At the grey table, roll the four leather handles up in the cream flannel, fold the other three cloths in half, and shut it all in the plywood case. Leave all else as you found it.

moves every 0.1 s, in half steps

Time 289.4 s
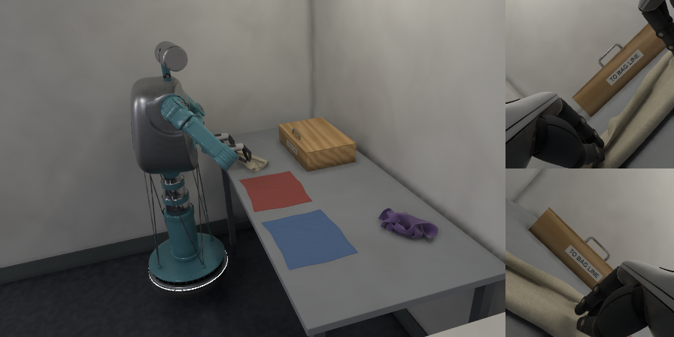C526 R470728744546588513585452524010t513534624i524557628m502562627e452687663 L449731788551585515418553477000t515461625i521450626m504454625e395692847

R529462504492500531500i500533500
R531468506490500533500t501483499i498521498m502517498
R534478508490500533500t501494500i498513497m501506499
R537488508490500533500t501498500i498509497e530464507
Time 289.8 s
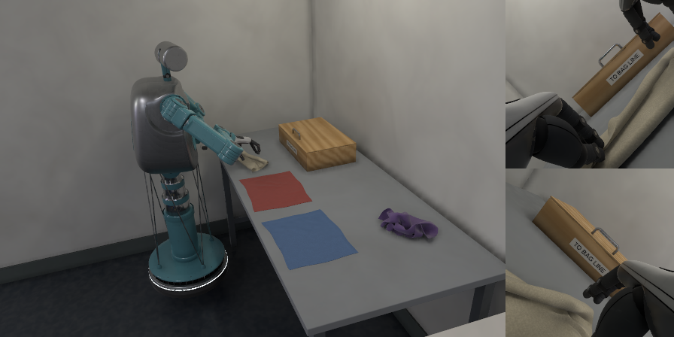C526 R476722745524597507593475527069t513504624i523587629m503590626e458680663 L449731788551585515418553477000t515461625i521450626m504454625e395692847

R537492508490500533500t501500500
R537492508490500533500
R538492509490500533500t501501500i499498498m501499499
R538494509490500533500
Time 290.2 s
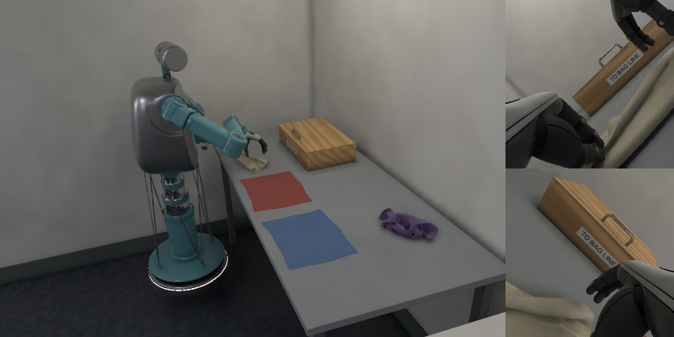C526 R483721746500600500596500527072t514504624i521592626m504590626e463673666 L449731788551585515418553477000t515461625i521450626m504454625e395692847

R538496509490500533500
R538498509490500533500i500499500
R537504508492500531500
R536518509493500530500
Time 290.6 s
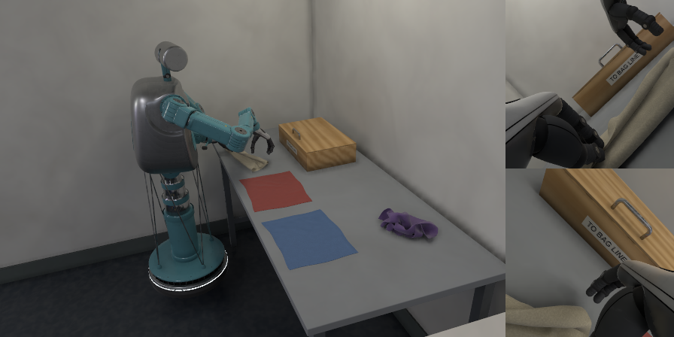C526 R490721748476597492593525527070t515504624i521589625m504589625e467669672 L449731788551585515418553477000t515461625i521450626m504454625e395692847

R536530509494500528500
R525532506494500521500
R515524504497500510500e503498520
R506514502499500504500
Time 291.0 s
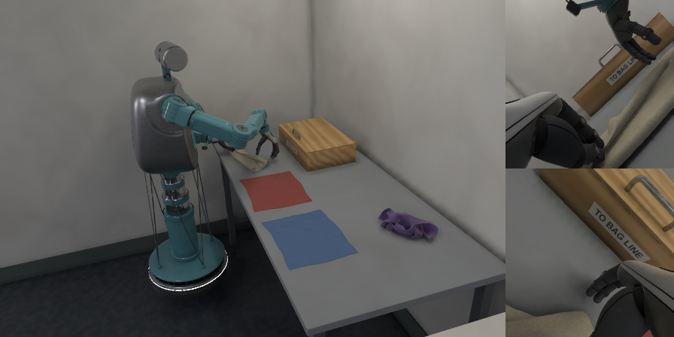C526 R495726749461592489588540525070t515504624i521589625m504589625e468669679 L450731788551585515418553477000t515461625i521450626m504454625e395692847

hold
hold
hold
hold
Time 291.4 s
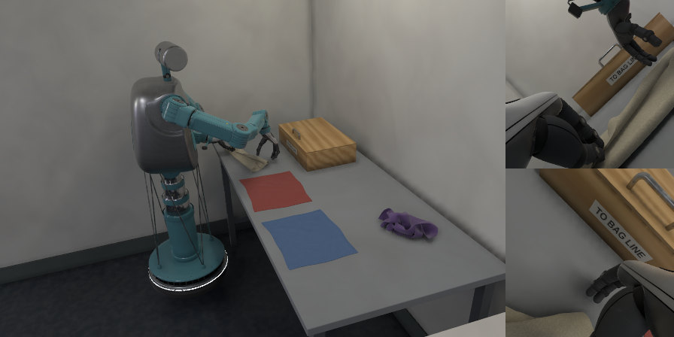C526 R495727749461591489588541525070t515504624i521589625m504589625e468669679 L449731788551585515418553477000t515461625i521450626m504454625e395692847

R496504499501498498500
R490508500500494497500
R486512502500492497500
R483514502502490497500
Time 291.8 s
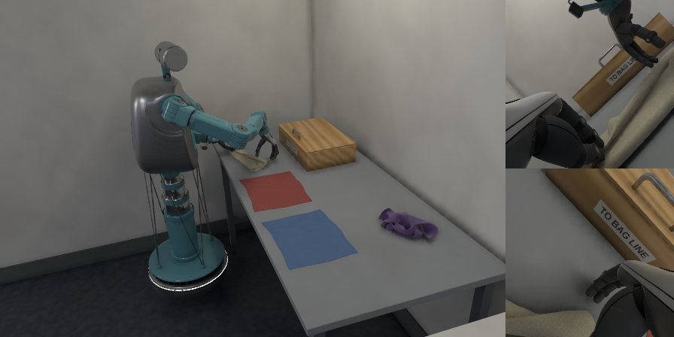C526 R494728749463592487587539528070t515504624i521589625m504589625e467670678 L449731788551585515418553477000t515461625i521450626m504454625e395692847

R480514500502490497500
R480512497500490497500
R478508496
R476504495500498500500
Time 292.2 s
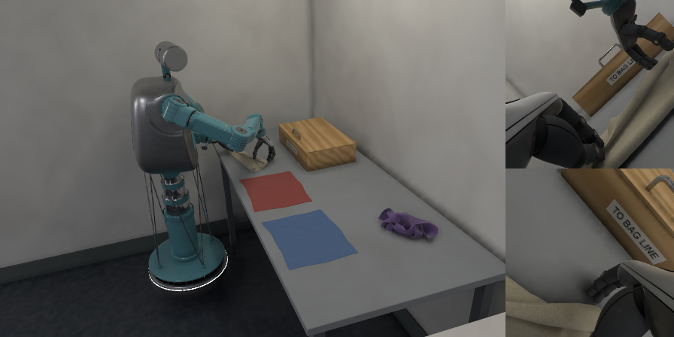C526 R489731749465593486586538534070t515504624i521589625m504589625e466671676 L449731788551585515418553477000t515461625i521450626m504454625e395692847

R478502493
R478500493
R478500493
R478498493
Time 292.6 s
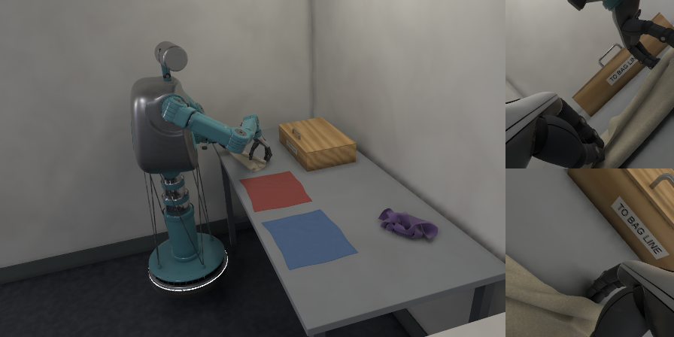C526 R484731748465593486586537534070t515504624i521589625m504589625e465673674 L449731788551585515418553477000t515461625i521450626m504454625e395692847

R478494493
R479488494
R482486494
R482486494
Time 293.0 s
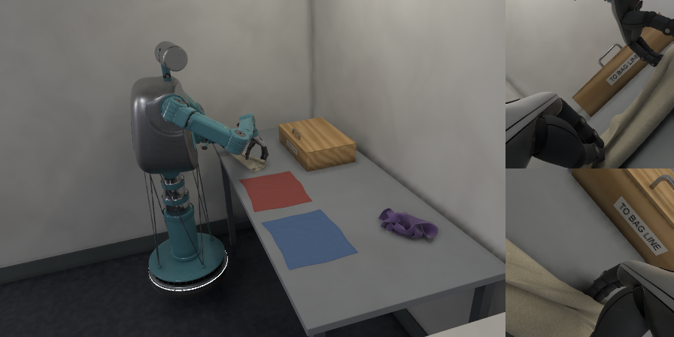C526 R480729746465593486586537534070t515504624i521589625m504589625e465673671 L449731788551585515418553477000t515461625i521450626m504454625e395692847

R480488493
R479494492
R479498492
R478500493e498496489
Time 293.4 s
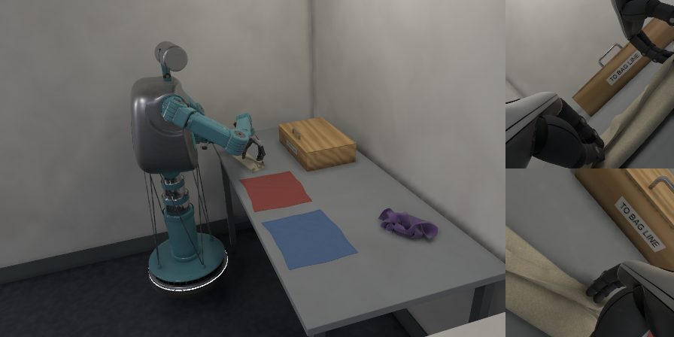C526 R476727744465593486586537534070t515504624i521589625m504589625e464673669 L449731788551585515418553477000t515461625i521450626m504454625e395692847

R478500493
R479500492
R482502494500500500500
R488500496
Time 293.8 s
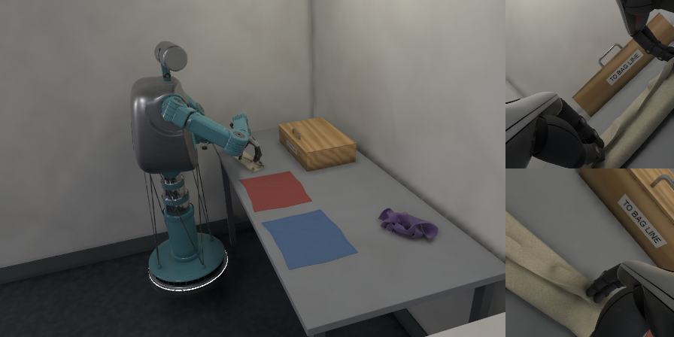C526 R471727743466593486586537534070t515504624i521589625m504589625e463673667 L449731788551585515418553477000t515461625i521450626m504454625e395692847

R494500498
hold
hold
hold
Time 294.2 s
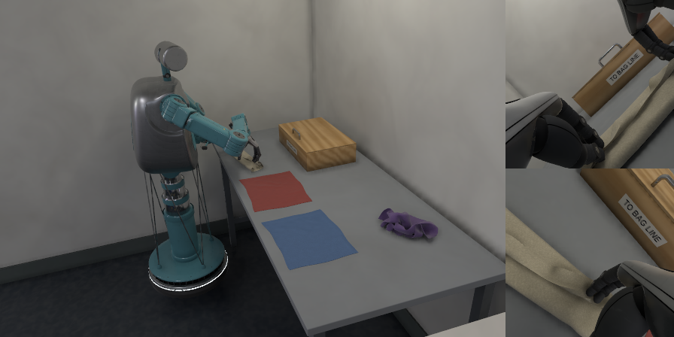C526 R471727743465593486586537534070t515504624i521589625m504589625e463673667 L449731788551585515418553477000t515461625i521450626m504454625e395692847

hold
R502490501t500502500i500499500m500499500
R506480502t500508500i500494500m500493500
R515476506502500497500t500513500i500488500m500488500
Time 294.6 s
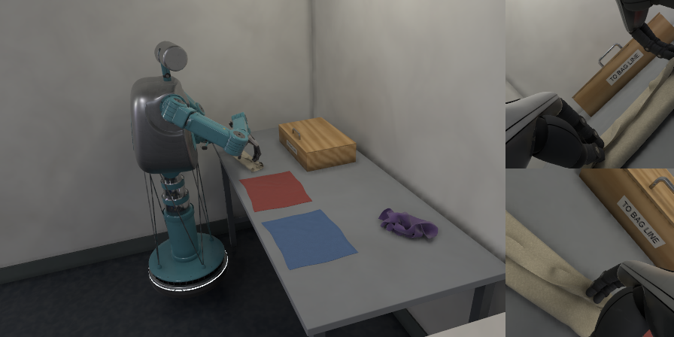C526 R471725743465593486586537534066t515507624i521588625m504588625e464672667 L449731788551585515418553477000t515461625i521450626m504454625e395692847

R526480509503500492500i500488500m500488500
R534492511504500488500t501505500i500498500m500499500
R539502512505500486500t501516498i500491499m500496499
R539508512505500486500t500501500i500498500m500498500
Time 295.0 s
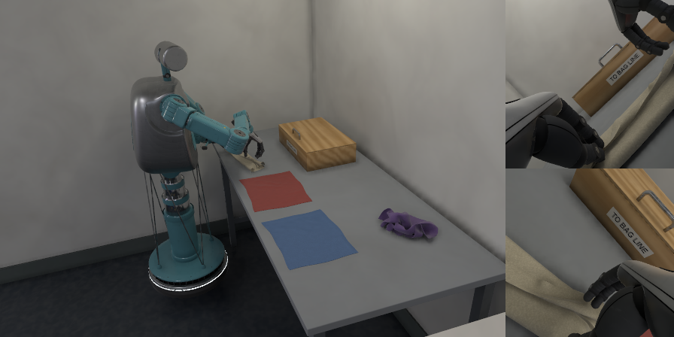C526 R478723745472595489589530536044t515519624i521578625m504579625e465671668 L449731788551585515418553477000t515461625i521450626m504454625e395692847

R538510513505500486500t501509499i500491499m500494500
R536514512505500486500t500494501i500502500m500499501
R533520510505500486500
R522530507
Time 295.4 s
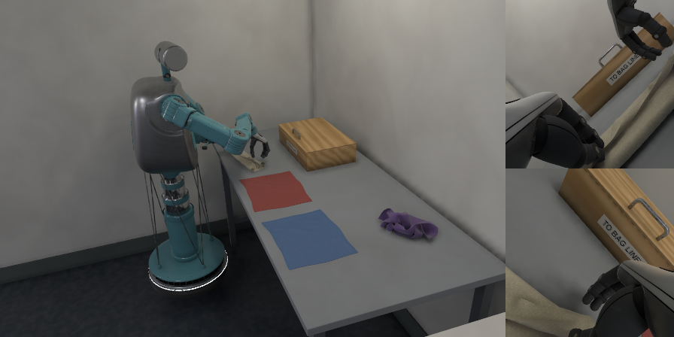C526 R486726748482598492591520537039t515521624i521574625m505575625e464672669 L449731788551585515418553477000t515461625i521450626m504454625e395692847

R509536504502500497500
R502532501
R498522499
R500510500
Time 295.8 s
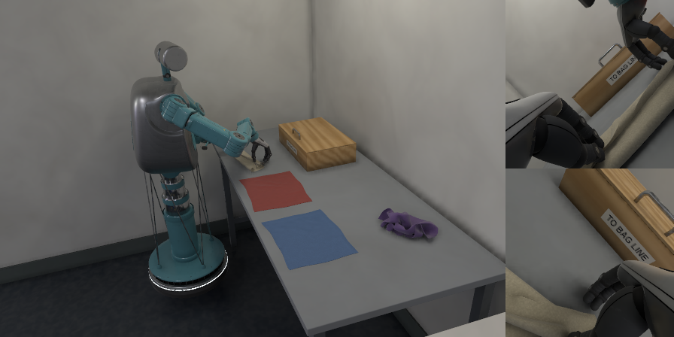C526 R487733748483598493591519537042t515518624i521576625m505575626e463675670 L449731788551585515418553477000t515461625i521450626m504454625e395692847

R500504500
hold
hold
hold
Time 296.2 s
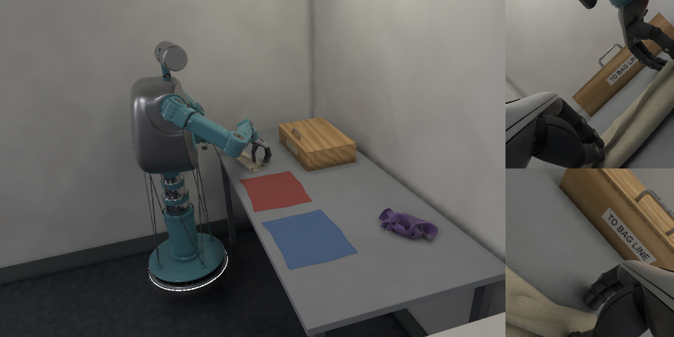C526 R487733748483598493591518537042t515518624i521576625m505575626e463675670 L449731788551585515418553477000t515461625i521450626m504454625e395692847

R501502498498500503500e508492503
R504504498496500509500
hold
hold
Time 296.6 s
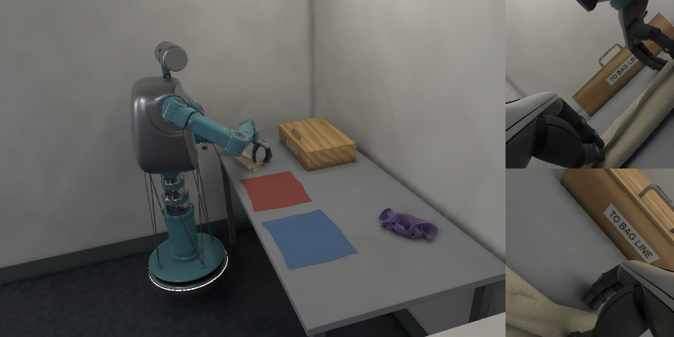C526 R488734748479597491590523536042t515518624i521576625m505575626e464674671 L450731788551585515418553477000t515461625i521450626m504454625e395692847

hold
R498500499499500504500t500503500i500498500m500497500
R497502498498500506500t500506500i500496500m500494500
R497500498497500508500i500496500
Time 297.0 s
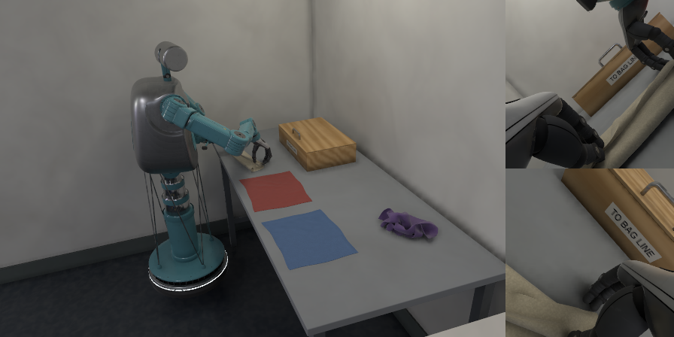C526 R487734748477597491590525536038t515520624i521574625m505573626e464674671 L449731788551585515418553477000t515461625i521450626m504454625e395692847

R494500498497500508500t500505500i500496500m500495500
R494500498497500508500i500496500
R496500499497500508500i500496500
R498500499t501512497i500493499m500495498
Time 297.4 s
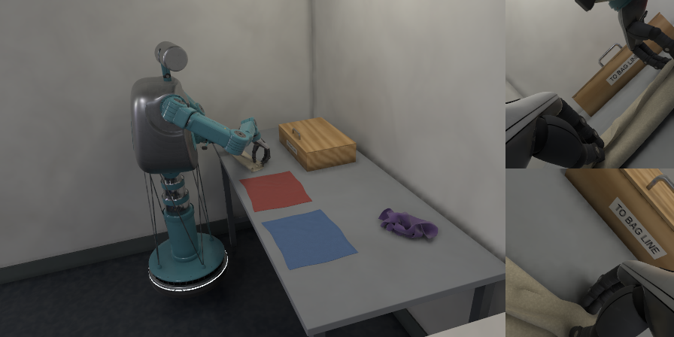C526 R486734747471595488588531536028t516525625i521569625m505568626e464673672 L449731788551585515418553477000t515461625i521450626m504454625e395692847

Rt502524492i500486496m500491497
Rt502523492i500487496m500491497
Rt500510497i500494498m500495499
Rt499497502i500501501m500499501
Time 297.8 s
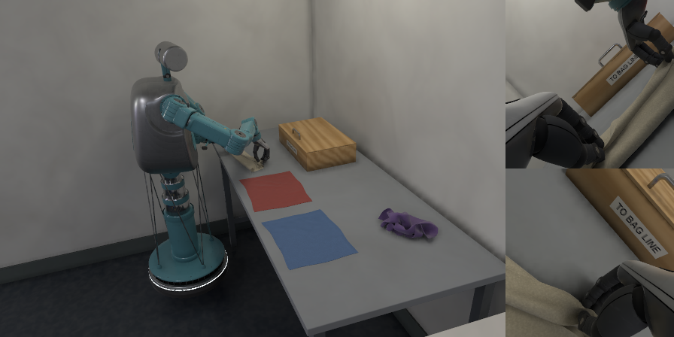C526 R486734747471595488588532535000t517544619i521558622m505559623e464673672 L449731788551585515418553477000t515461625i521450626m504454625e395692847

R498500499501500496500t499500501i500499500m500499500
R497498498506500485500i500497500m500498500
R494494498511500476500t500500501i500499500
R492494497512500471500t500497502i500501501m500500501
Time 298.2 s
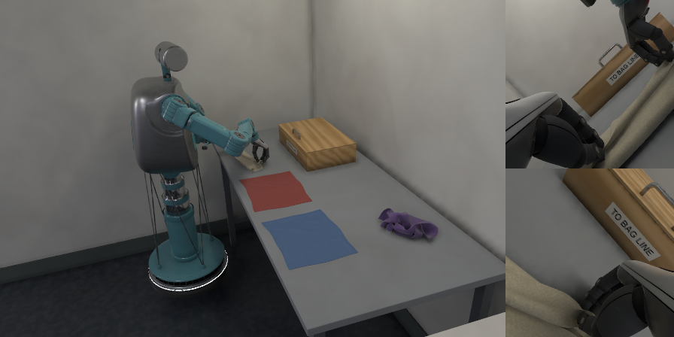C526 R485733747480598492591521537000t516543620i521557623m505558623e463674669 L449731788551585515418553477000t515461625i521450626m504454625e395692847

R491494496512500471500t500495502i500502501
R492494497513500470500t499495502i500502501
R492494497509500474500t499496502i500502501
R494498501505500486500t499496501i500502501m500500501
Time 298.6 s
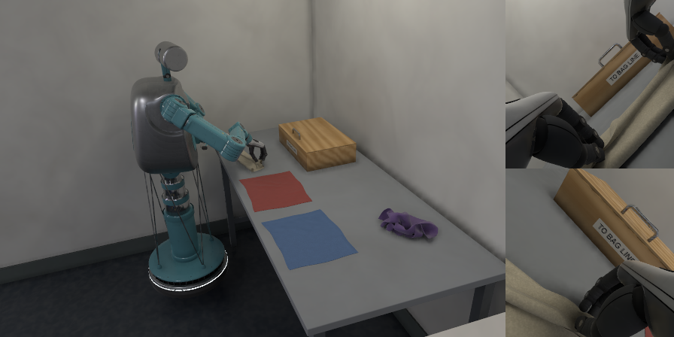C526 R485732747501600500593499537006t516538623i521559624m505558624e459677663 L449731788551585515418553477000t515461625i521450626m504454625e395692847

Rt500497501
hold
hold
hold
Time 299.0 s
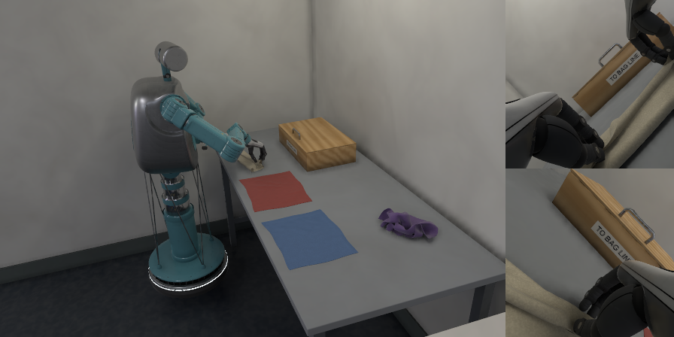C526 R484732747503600501593497537010t515535624i521561625m505559625e459678663 L449731788551585515418553477000t515461625i521450626m504454625e395692847

hold
Rt500502500i500499500m500499500
R500500500499500502500t501510497i500494499m500496499
R500500500498500503500t502520493i499488496m500493497
